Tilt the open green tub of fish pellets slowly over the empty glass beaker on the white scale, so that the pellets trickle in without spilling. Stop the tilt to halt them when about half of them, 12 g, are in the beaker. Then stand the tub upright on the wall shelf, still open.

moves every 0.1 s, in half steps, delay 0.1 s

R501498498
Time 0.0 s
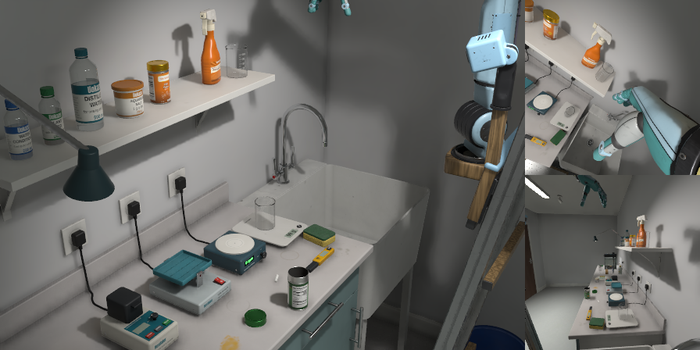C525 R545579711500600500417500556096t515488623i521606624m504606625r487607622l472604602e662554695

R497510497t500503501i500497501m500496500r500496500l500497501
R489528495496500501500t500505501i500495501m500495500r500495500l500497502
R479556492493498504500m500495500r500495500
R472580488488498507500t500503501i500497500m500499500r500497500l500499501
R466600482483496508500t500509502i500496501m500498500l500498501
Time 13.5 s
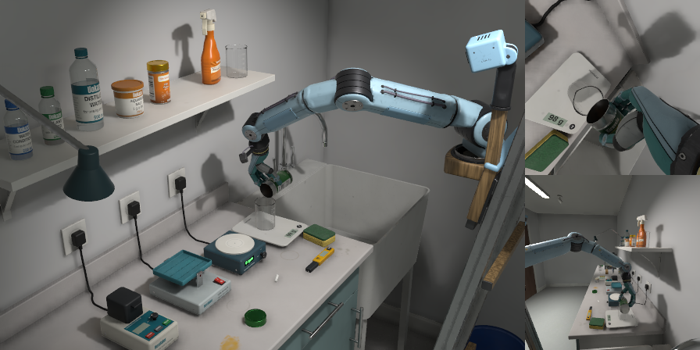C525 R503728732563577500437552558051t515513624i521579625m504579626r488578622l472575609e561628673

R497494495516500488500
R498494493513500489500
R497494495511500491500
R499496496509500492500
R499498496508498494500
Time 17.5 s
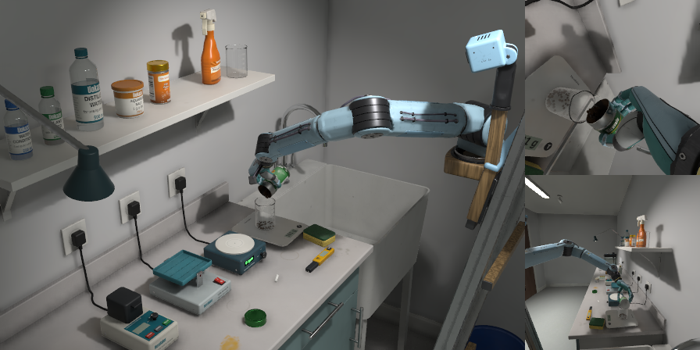C525 R502726730546579541424511564051t515513624i521579625m505579625r488577622l472575609e569637643

hold
R502498501
hold
hold
R504498499506496508500
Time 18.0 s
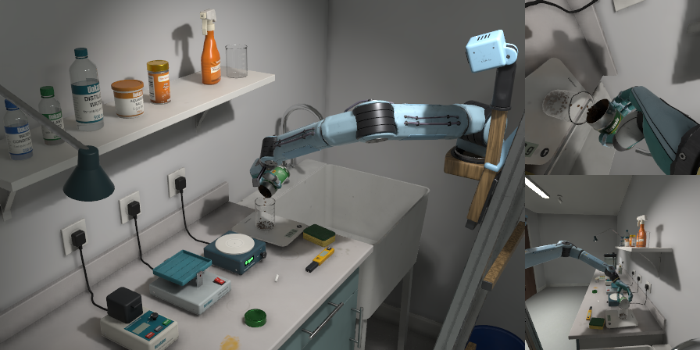C525 R502726730542579544422506562051t515513624i521579625m505579625r488577622l472575609e571639639

R506498500512494516500
R507498498512494516500
hold
hold
hold
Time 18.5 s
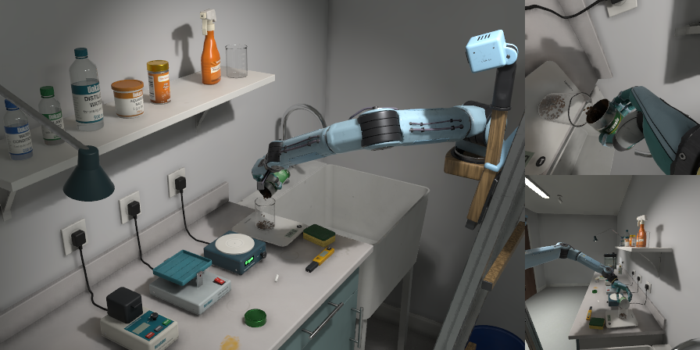C525 R502726730534580550420496560051t515513624i521579625m505579625r488577622l472575609e573642633

hold
R504498499505496510500
R507498498510492517500
R507498498510492515500
R504496499
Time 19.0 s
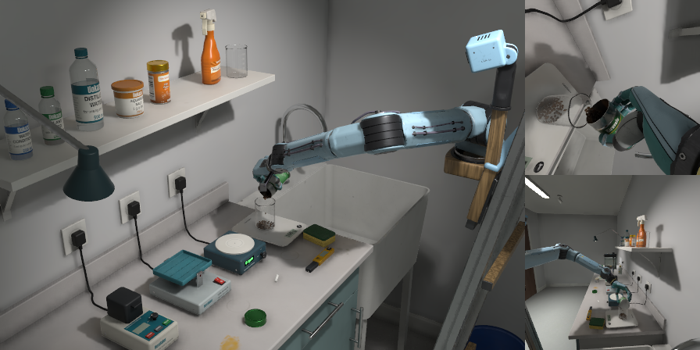C525 R502726730528580554419489557051t515513624i521579625m505579625r488577622l472575609e575644631

hold
hold
hold
hold
hold
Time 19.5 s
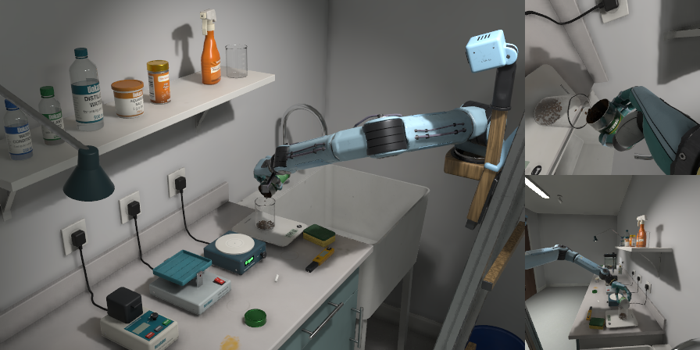C525 R502726730526579555418487556051t515513624i521579625m505579625r488577622l472575609e576646628

R501498502
hold
hold
hold
hold
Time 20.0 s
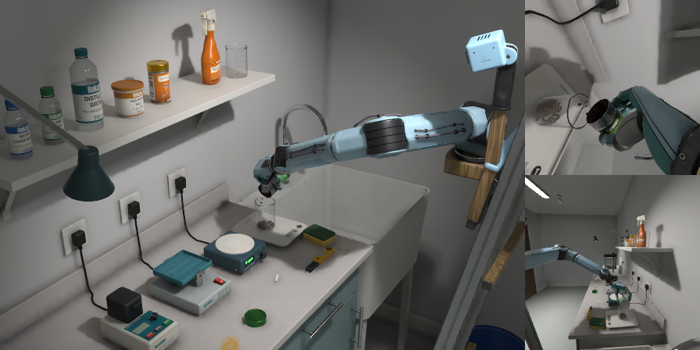C525 R502726730526579555418487556051t515513624i521579625m505579625r488577622l472575609e576646629

R502498499506496508500
R505496497511494512500
R505498497511494512500
R502496499
R502498501
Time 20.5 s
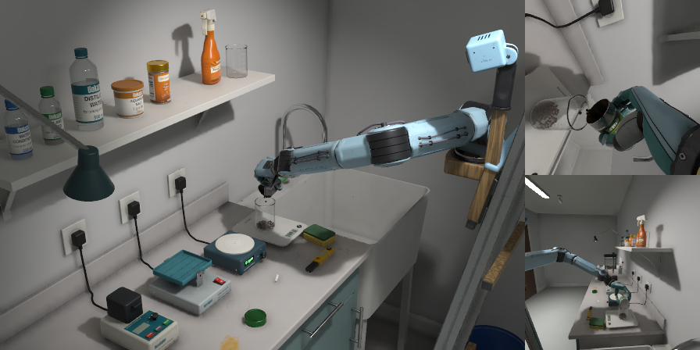C525 R502726730520578560418480553051t515513624i521579625m505579625r488577622l472575609e579651625

Ri501489498m499492497r499498500
hold
hold
R505498504495500505500
R508500509485500510500
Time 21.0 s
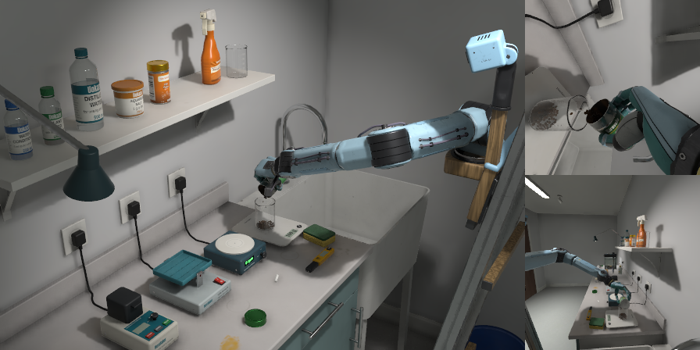C525 R502726730519577560418479553051t515513624i522579625m504579625r487577622l472575609e579652624

R511502512479500517500
R511504512476500518500
R510502507481500515500
Ri499489499r501497499
hold
